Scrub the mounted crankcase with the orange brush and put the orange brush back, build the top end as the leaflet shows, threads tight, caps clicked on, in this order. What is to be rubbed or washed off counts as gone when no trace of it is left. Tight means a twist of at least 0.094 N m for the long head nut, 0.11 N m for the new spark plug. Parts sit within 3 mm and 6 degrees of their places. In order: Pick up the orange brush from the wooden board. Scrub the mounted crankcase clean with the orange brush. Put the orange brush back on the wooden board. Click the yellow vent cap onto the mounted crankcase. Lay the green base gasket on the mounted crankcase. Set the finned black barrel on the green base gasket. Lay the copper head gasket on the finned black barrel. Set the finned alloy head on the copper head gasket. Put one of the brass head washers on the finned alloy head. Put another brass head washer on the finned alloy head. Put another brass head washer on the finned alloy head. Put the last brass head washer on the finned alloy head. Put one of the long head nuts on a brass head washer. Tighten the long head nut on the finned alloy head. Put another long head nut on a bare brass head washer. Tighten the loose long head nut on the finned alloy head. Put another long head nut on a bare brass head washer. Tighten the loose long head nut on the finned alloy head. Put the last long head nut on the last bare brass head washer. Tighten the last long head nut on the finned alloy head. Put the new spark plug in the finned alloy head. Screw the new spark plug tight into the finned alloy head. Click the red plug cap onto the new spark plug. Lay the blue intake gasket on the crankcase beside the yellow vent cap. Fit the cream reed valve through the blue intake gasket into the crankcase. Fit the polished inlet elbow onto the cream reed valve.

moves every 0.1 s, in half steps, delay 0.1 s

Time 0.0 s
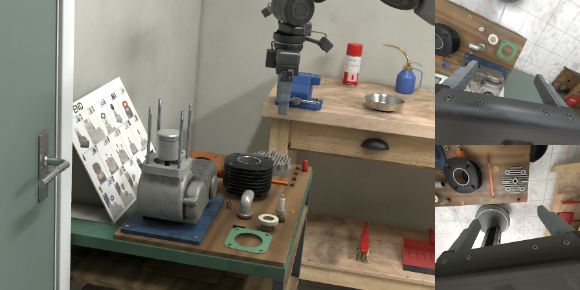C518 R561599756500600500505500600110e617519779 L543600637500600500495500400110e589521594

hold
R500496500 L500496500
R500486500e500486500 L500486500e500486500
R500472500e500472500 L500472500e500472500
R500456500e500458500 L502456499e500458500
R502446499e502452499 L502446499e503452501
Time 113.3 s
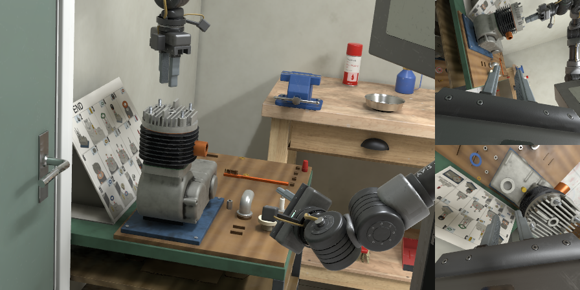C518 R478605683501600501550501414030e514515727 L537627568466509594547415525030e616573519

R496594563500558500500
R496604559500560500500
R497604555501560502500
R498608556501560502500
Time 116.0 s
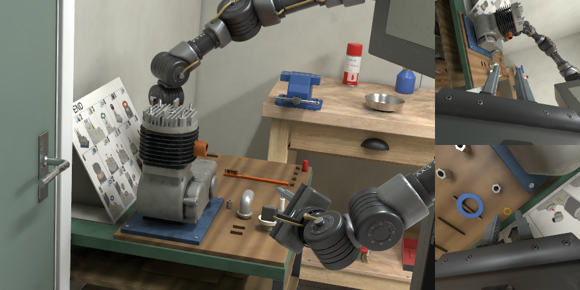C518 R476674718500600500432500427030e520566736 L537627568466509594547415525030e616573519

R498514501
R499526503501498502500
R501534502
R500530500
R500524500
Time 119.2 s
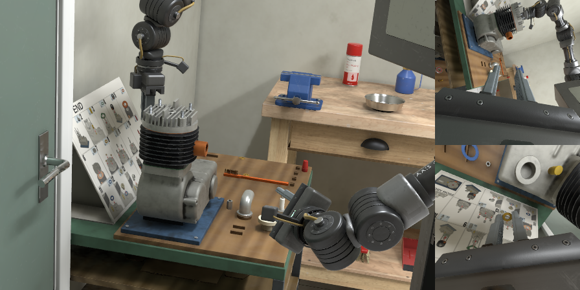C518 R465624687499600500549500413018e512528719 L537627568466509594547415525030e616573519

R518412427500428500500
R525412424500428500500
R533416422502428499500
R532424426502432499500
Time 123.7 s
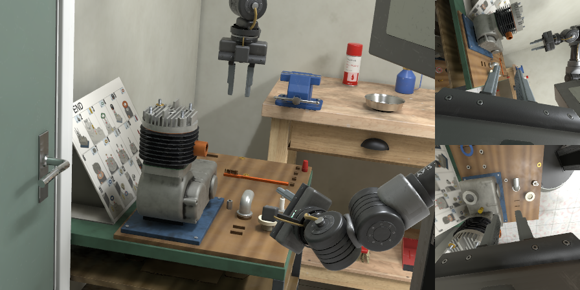C518 R523605674499600500599501489030e515507728 L537627568466509594547415525030e616573519

R565592519500494500500
R564596517500494500500
R564598517500492500500e490584478
R561600515e495588476 Le498500501
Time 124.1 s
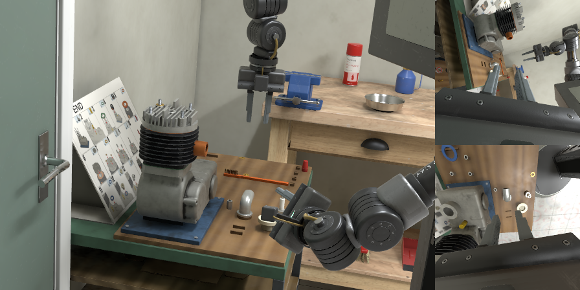C518 R535623678500600501600501493030e513520725 L537627568466509594547415525030e616573519

R562600517500494500500e498594477
R562600517500494500500e504602482
R561598515498492501500e510602486
R562600517498492501500e518612497
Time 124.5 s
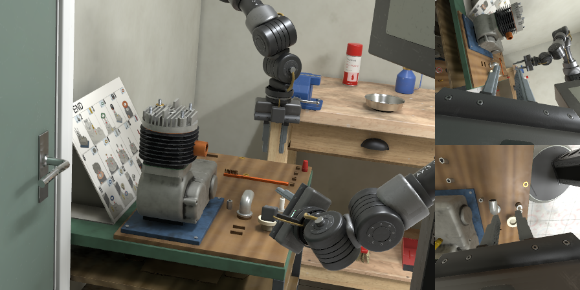C518 R549645681500600501600500498030e513544719 L537627568466509594547415525030e616573519

R559598516498494501500e527618509
R560596518500494500500e533614513
R553590516500494500500e534598511
R543578512e534582517
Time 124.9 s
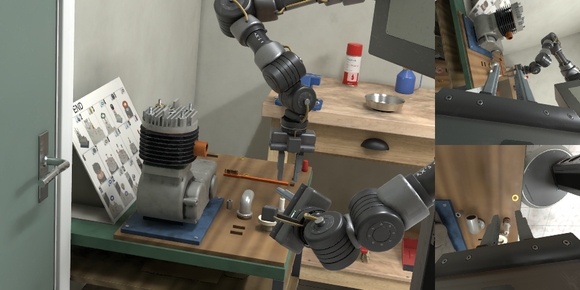C518 R560664685500600500600500503030e519565721 L537627568466509593547415525030e616573519

R526562507500496500500e531570527
R514544503e524548525
R503528501
R500516500
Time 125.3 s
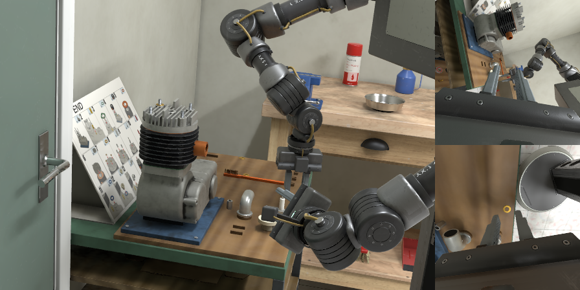C518 R564673686500600501600500505030e524575724 L537627568466509594547415525030e616573519

hold
hold
hold
R500514500
R498528501497502499500
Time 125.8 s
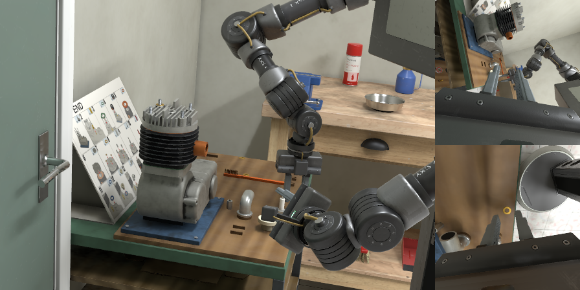C518 R563674685500600500600500505030e524576725 L537627568466509594547415525030e616573519

R499536503
R499532503
R500522500
R502514499
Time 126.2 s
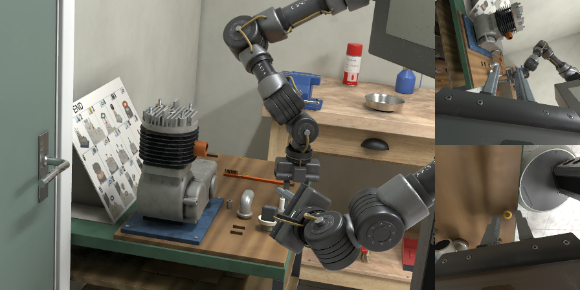C518 R563681686500600500600500504030e526580727 L537627568466509594547415525030e616573519

hold
hold
R500502500
R500502500500500500483
hold
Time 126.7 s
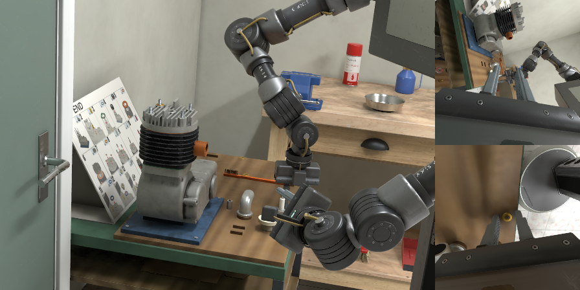C518 R563682686500600499600500504030e526580727 L537627568466509594547415525030e616573519

hold
hold
hold
hold
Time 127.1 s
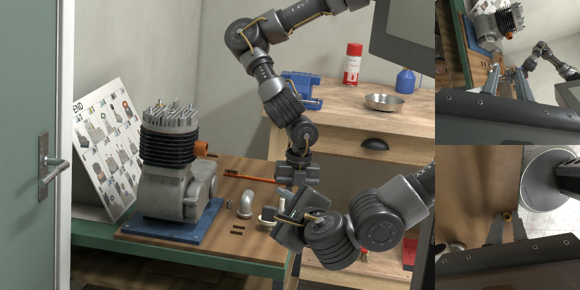C518 R563682686500600500600500504018e526580727 L537627568466509594547415525030e616573519

R500502500500500500495
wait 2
R500488500
R500470500
R500438500500502500500
R500414500500506500500
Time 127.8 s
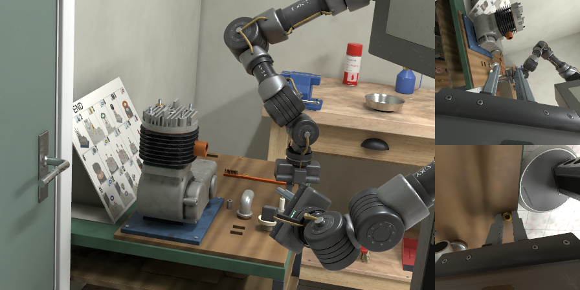C518 R563679686500600500600500504018e526579727 L537627568466509594547415525030e616573519

R495396498500508500500e463432475
R485388495502512499500
R465390485502512499500
R444398476502514499500
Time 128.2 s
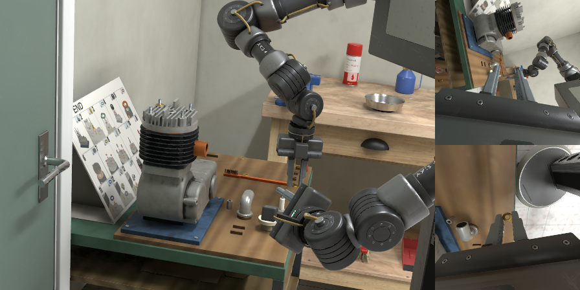C518 R562658685500600499600500497018e518563722 L537627568466509594547415525030e616573519

R429406469502514499500
R423408467502514499500
R421410466500512500500
R422410463500512500500
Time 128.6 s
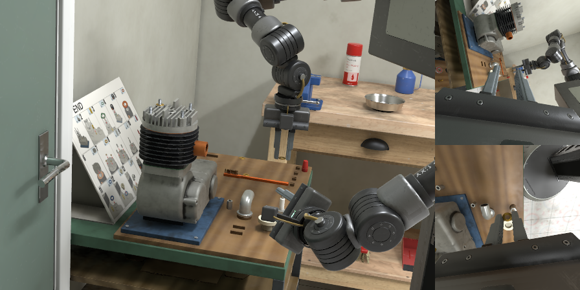C518 R548639679500600500599500488018e513544723 L537627568466509594547415525030e616573519

R420410464500514500500e493410505
R420408464500514500500e498394494
R420410464500514500500e502394493
R419412462500512500500e505410492
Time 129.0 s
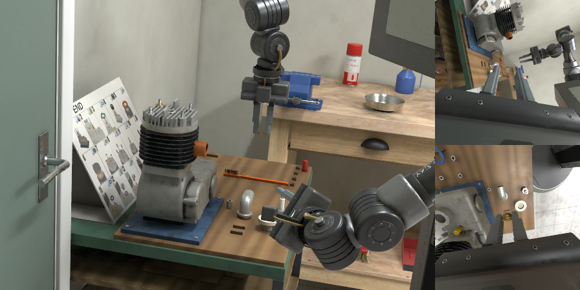C518 R533622672500600499598500479018e512525723 L537627568466509594547415525030e616573519

R415422461500512500500e508434486
R411430461501512502500
R405442459501514502500
R402452455500514500500e509454456
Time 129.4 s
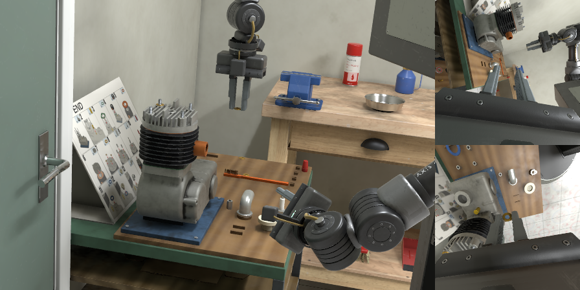C518 R516607664500600500596500471018e514513719 L537627568466509594547415525030e616573519

R396466451500514500500e509464443
R389472448501512502500e509476428
R389478448501512502500e509496422
R387480450499514503500e512504412
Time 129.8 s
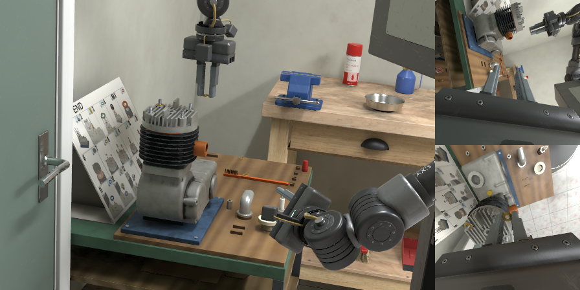C518 R499601656501600500593499464018e515509710 L537627568466509593547415525030e616573519

R393484453499514503500 L500500500
R401490458501512502500
R423498465501508502500
R446508475501506502500
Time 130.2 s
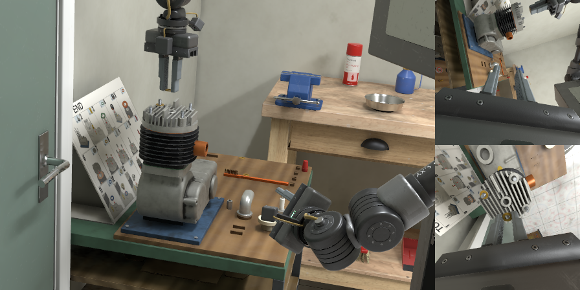C518 R478597647501600500590499456018e518511692 L537627568466509593547415525030e616573519

R472516487
R489522498
R496520501
R499516503
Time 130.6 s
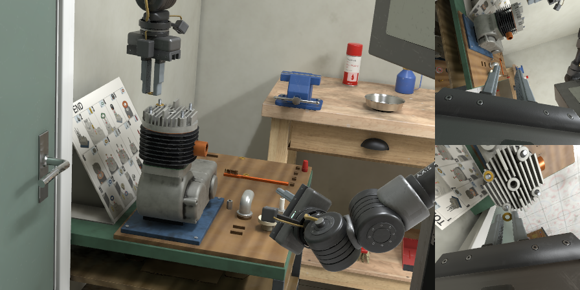C518 R471600643500600500588500453018e521518680 L537627568466509594547415525030e616573519

hold
R502502499
hold
hold
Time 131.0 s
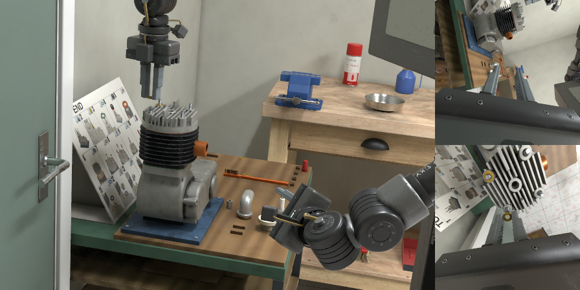C518 R471601643500600500588500453018e521518680 L537627568466509594547415525030e616573519

hold
hold
hold
R501500502
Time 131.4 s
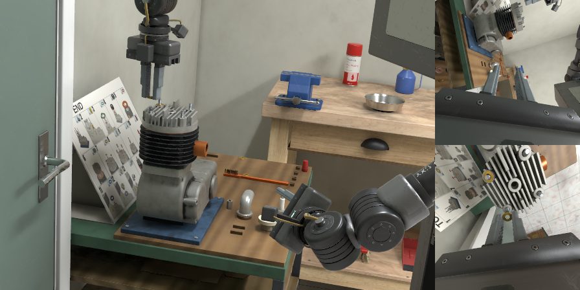C518 R471601643500600500588500453018e521518680 L537627568466509594547415525030e616573519

hold
hold
hold
R500506500
R500512500
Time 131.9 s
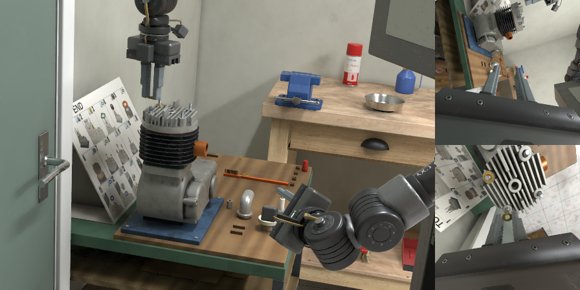C518 R471601643500600500588500453018e521518680 L537627568466509594547415525030e616573519

R500522500
R500524500
R500526500
R500522500
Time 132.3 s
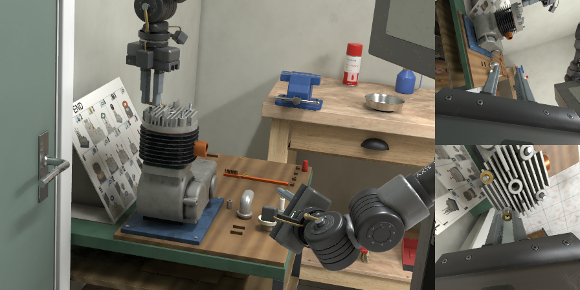C518 R471606643500600500588500453018e521521680 L537627568466509594547415525030e616573519

R500520500
R500516500
R500514500
R501510502
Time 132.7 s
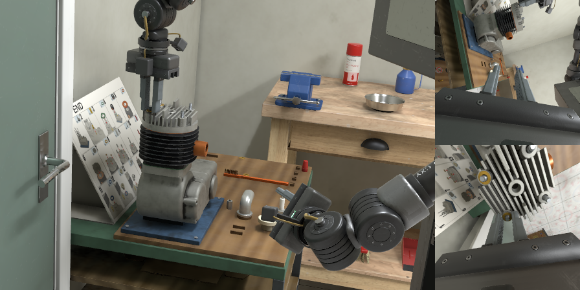C518 R471609643500600500588500453018e521524680 L537627568466509594547415525030e616573519

hold
hold
R500502500500500500510
R500502500500500500507
hold
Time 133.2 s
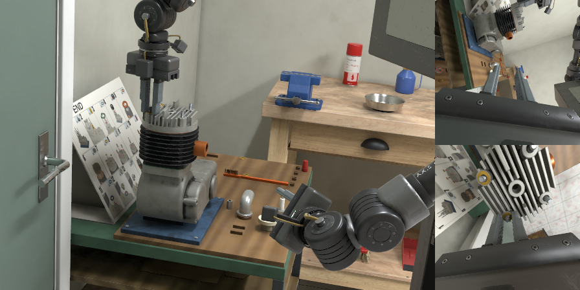C518 R471610643500600500588500453018e521524680 L537627568466509594547415525030e616573519

hold
R500498500
R501480502
R504460509500500500505
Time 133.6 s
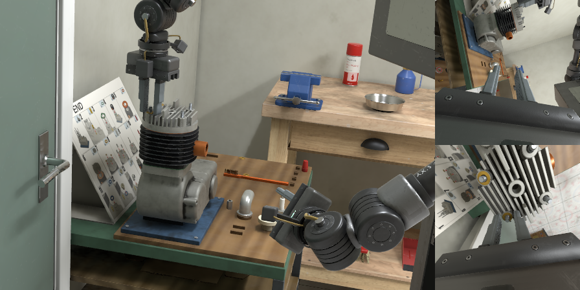C518 R471610643500600500589500453025e521523680 L537627568466509594547415525030e616573519

R520454537
R542464566
R558474592
R563480600
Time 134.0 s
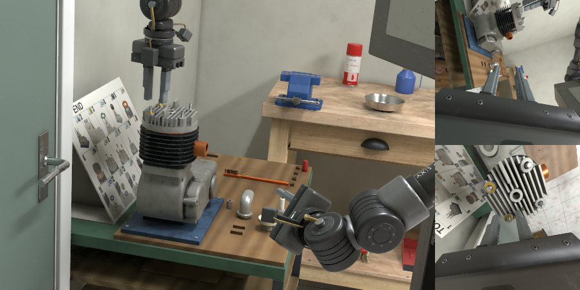C518 R476602651500600500588501453030e516514699 L537628568466509594547415525030e616573519

R565484604
R565486600
R567488599
R565488600
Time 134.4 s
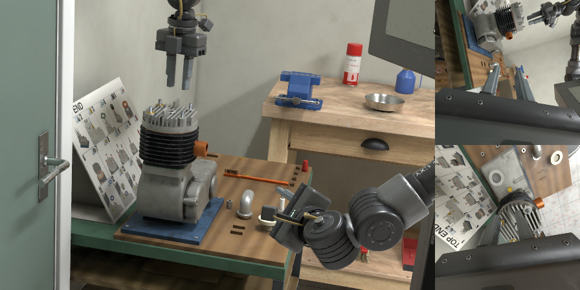C518 R488599671499600500589501454030e515509725 L537627568466509594547415525030e616573519

R564494602e522478609
R561504601
R560520593
R558534585
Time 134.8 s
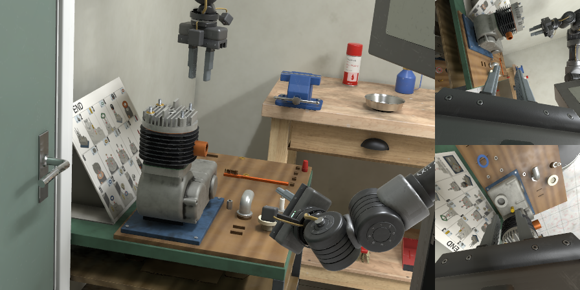C518 R499599690499600500589501454030e519507746 L537627568466509594547415525030e616573519

R551552579
R547566574
R544580571
R543588569
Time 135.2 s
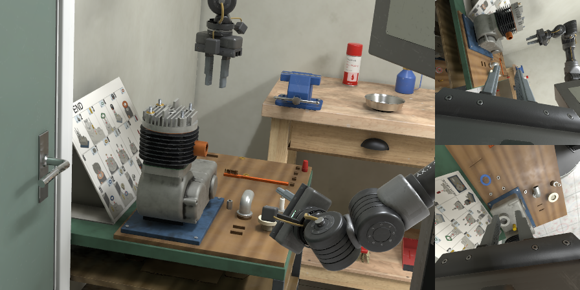C518 R508607703499600500589500454030e522513757 L537627568466509594547415525030e616573519

R542590567
R544590565
R544590565
R541590564
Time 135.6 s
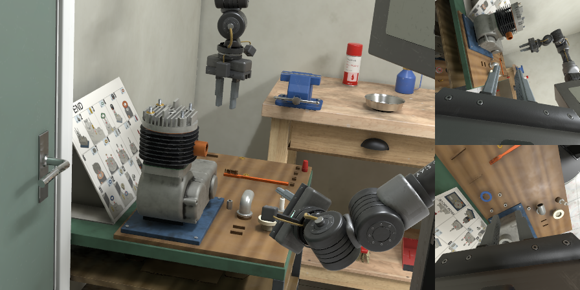C518 R517627718500600500589500454030e527527770 L537627568466509594547415525030e616573519

R541590564e540568555
R542592566e547572557
R542590567e547560553
R540588566
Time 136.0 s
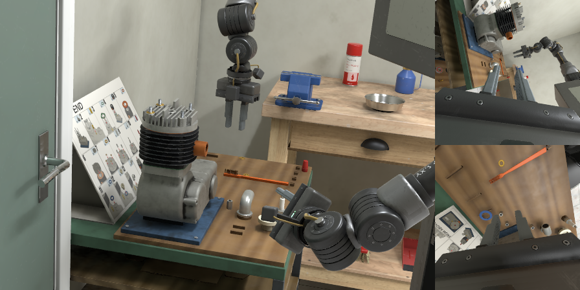C518 R525644730500600500589500454030e535540780 L537627568466509594547415525030e616573519

R542590566
R540588562e546548536
R537584559e541544530
R531574548e528536517
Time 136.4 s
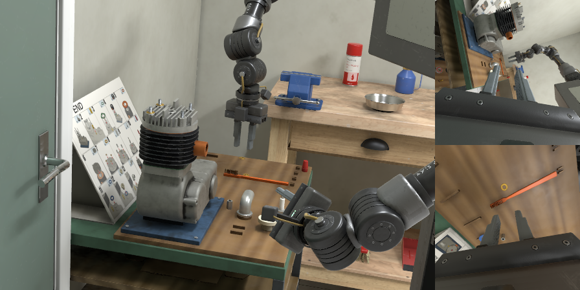C518 R532660741500600500589500454030e541547785 L537627568466509593547415525030e616573519

R518558530
R509542514
R503526501
R502516499
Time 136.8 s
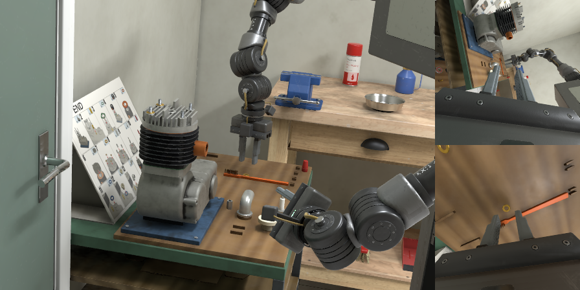C518 R536672748500600500589500454030e544553786 L537627568466509593547415525030e616573519

hold
hold
hold
hold
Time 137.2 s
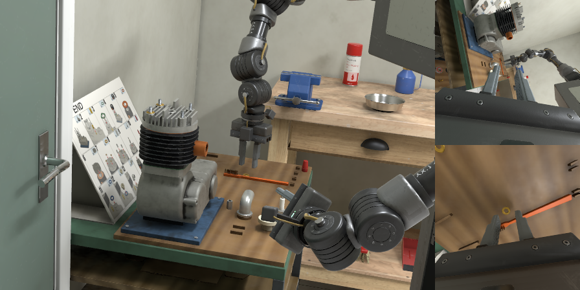C518 R536674748500600500589500454030e544554785 L537627568466509594547415525030e616573519

hold
hold
hold
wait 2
R498514501
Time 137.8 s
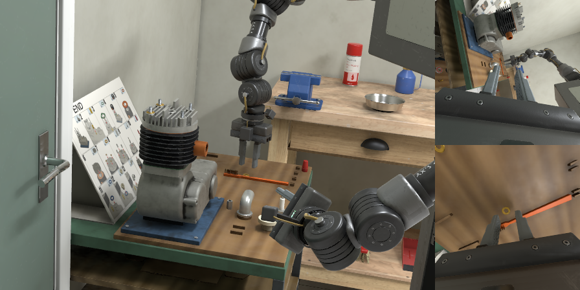C518 R536674748500600500589500454030e544554785 L537627568466509594547415525030e616573519

R496528501
R496536501
R496532501
R498524501
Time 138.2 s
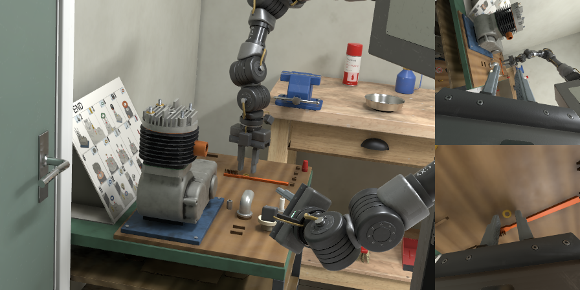C518 R536680748500600500589500454030e543558783 L537627568466509594547415525030e616573519

R501514502
hold
R502502499
R500502500500502500483
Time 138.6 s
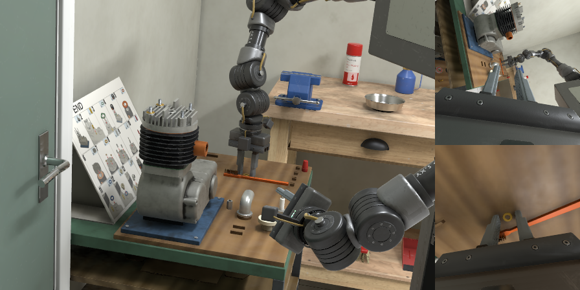C518 R536682748500600500589500454030e542559782 L537627568466509594547415525030e616573519

hold
hold
hold
hold
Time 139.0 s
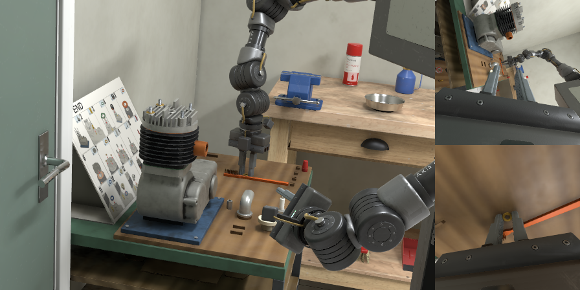C518 R536682748500600500588500453018e542559782 L537627568466509594547415525030e616573519

R500502500
R500502500498500501494
hold
hold
R500488500
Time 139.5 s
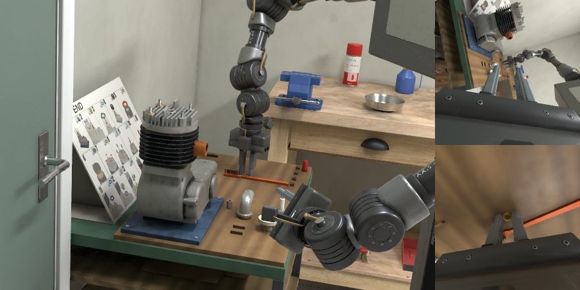C518 R536682748500600499588500453018e543559782 L537627568466509594547415525030e616573519

R499472498
R493448488500496500500
R489432472502492499500
R479418450500488500500
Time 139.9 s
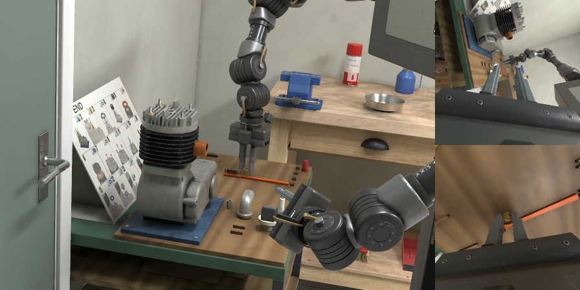C518 R535673746500600499589500455018e543554785 L537627568466509594547415525030e616573519

R471414434500484500500e466460478
R468414425501482497500
R466412421501482497500
R466412421502482499500
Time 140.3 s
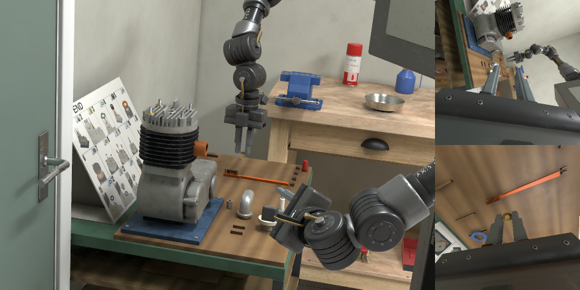C518 R530659734500600499593500464018e538548782 L537627568466509594547415525030e616573519

R467412423500482500500
R467414423500480500500
R467414423502480499500
R467414423502482499500
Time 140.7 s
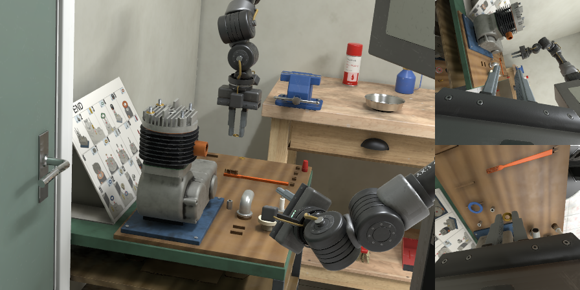C518 R523640718500600499597500477018e528539770 L537627568466509594547415525030e616573519

R466414421500482500500
R467414423500482500500e462442433 Le500498500
R466418421500482500500
R465424419502482499500
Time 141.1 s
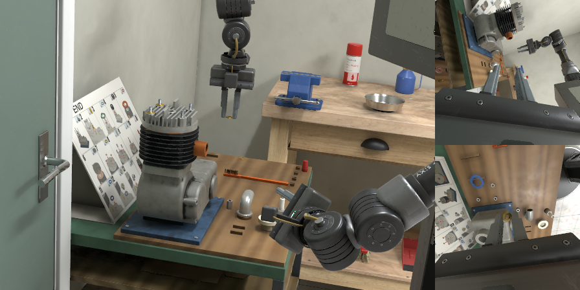C518 R516623703500600500599500489018e520529758 L537627568466509594547415525030e616573519

R463430413499482498500e472436414
R459438407500480500500e475436409
R457448403500480500500e479446405
R458456398500482500500
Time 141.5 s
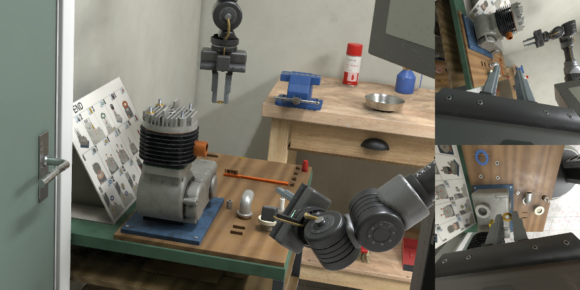C518 R508611685500600500600500502018e515518740 L537627568466509594547415525030e616573519

R455462397500482500500
R454466395498482501500e494468391
R454468393498482501500e501462384
R454466393499482503500
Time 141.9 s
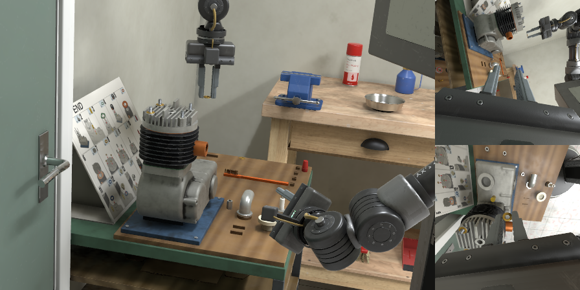C518 R500604665501600500599499514018e514511719 L537627568466509594547415525030e616573519

R454466393501482502500
R458470400501482502500
R463478411498484501500
R470490437498488501500
